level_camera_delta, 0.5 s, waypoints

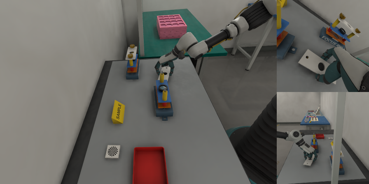R 121 515 723, 0 100 0, -95 0 30, 51, tips 15 14 124, 23 80 125, 7 80 125, -10 42 56, -22 42 51. Base. Camera 538, -5 67 74, 100 7 0

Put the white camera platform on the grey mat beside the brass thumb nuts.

R501501500500500500512t500493500i500507500m500507500r500499502l500499501 B500500500
